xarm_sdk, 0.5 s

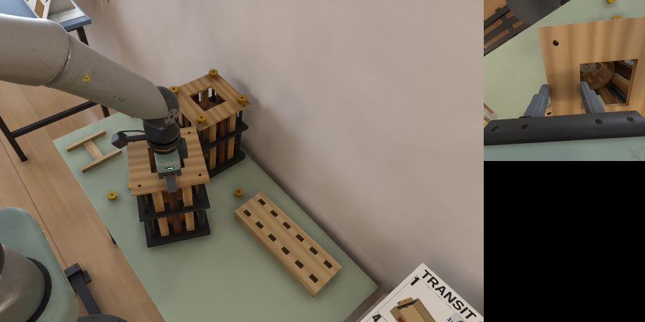R 430 38 280, 0 0 -100, 39 92 0, 49. Base. Camera 214 -436 985, 42 46 -78, 78 -62 6
arm.set_servo_cartesian([429.8, 37.5, 280.0, -179.9, 0.3, 157.2])
arm.set_gripper_position(381)
base.move(0.0, 0.0, 0.0)

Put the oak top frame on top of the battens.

arm.set_servo_cartesian([429.0, 37.8, 262.1, -180.1, 0.3, 157.2])
arm.set_gripper_position(308)
base.move(0.0, 0.1, 0.0)
